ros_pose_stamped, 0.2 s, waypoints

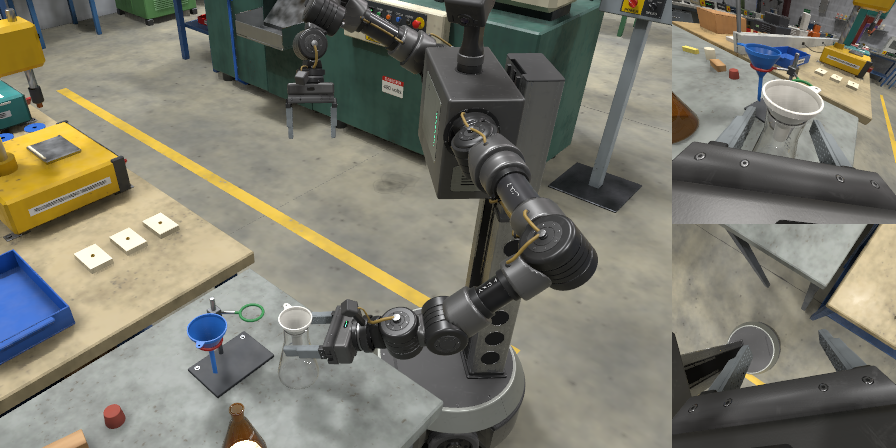R 442 94 300, 0 37 -93, 100 0 0, 93. L 471 592 118, 93 -26 -26, -27 -96 0, 76. Camera 412 1395 955, -2 -81 -58, -100 2 0
right_pose: {position: {x: 0.4418, y: 0.0943, z: 0.3000}, orientation: {x: -0.695, y: -0.694, z: -0.132, w: 0.134}}
right_gripper: {position: 0.0927}
left_pose: {position: {x: 0.4707, y: 0.5916, z: 0.1178}, orientation: {x: 0.786, y: -0.106, z: 0.604, w: 0.082}}
left_gripper: {position: 0.0760}

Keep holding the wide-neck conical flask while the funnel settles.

right_pose: {position: {x: 0.4412, y: 0.0942, z: 0.3003}, orientation: {x: -0.695, y: -0.694, z: -0.132, w: 0.134}}
left_pose: {position: {x: 0.4389, y: 0.5997, z: 0.1285}, orientation: {x: 0.786, y: -0.106, z: 0.604, w: 0.082}}
left_gripper: {position: 0.0840}
